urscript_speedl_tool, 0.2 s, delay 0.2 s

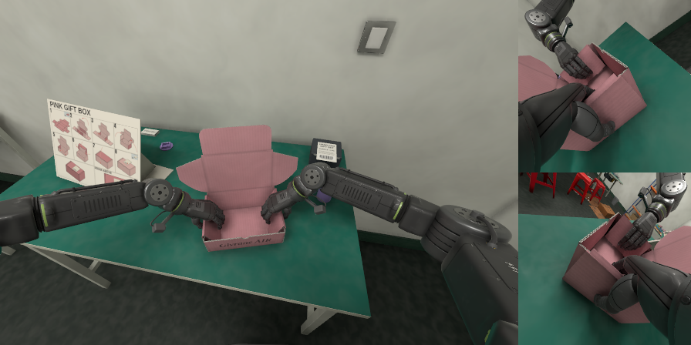R 58 564 346, 0 100 0, -99 0 -13, 29, tips 13 26 103, 18 67 106, 3 68 106, -10 67 102, -23 62 91. L -153 565 319, 4 100 1, -99 4 -12, 29, tips 13 -27 102, 17 -69 106, 3 -69 106, -10 -68 102, -23 -64 91. Base. Camera 602, 0 71 70, 100 0 0

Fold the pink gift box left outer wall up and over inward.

speedl(in_tool([0.001, -0.002, -0.001, -0.05, -0.01, -0.03]), a=5) # right
rq_move(215) # right
set_thumb([0.001, 0.009, -0.004]) # right
set_index([0.000, -0.009, -0.002]) # right
set_middle([-0.002, -0.005, -0.003]) # right
set_ring([0.000, 0.000, 0.000]) # right
set_little([0.000, 0.000, 0.000]) # right
speedl(in_tool([0.000, 0.000, 0.000, -0.02, -0.01, -0.02]), a=5) # left
rq_move(212) # left
set_thumb([0.001, -0.012, -0.005]) # left
set_index([0.001, 0.005, -0.003]) # left
set_middle([0.000, 0.000, 0.000]) # left
set_ring([0.000, 0.005, -0.002]) # left
set_little([0.000, 0.000, 0.000]) # left
set_base([0.000, 0.000, 0.00])
